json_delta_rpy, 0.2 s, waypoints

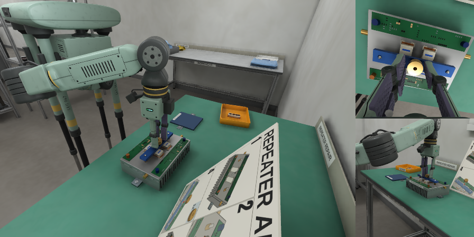R 723 -84 93, 0 0 -100, 40 -91 0, 32. Base. Camera 1020 -356 410, -54 66 -52, 76 64 3

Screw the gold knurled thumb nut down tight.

{"arm": {"position": {"x": 0.4, "y": 0.1, "z": 0.5}, "rotation": {"roll": 0.0, "pitch": 0.0, "yaw": 1.1}}, "base": {"forward": -0.1, "left": -0.1, "turn_left": 0.0}}
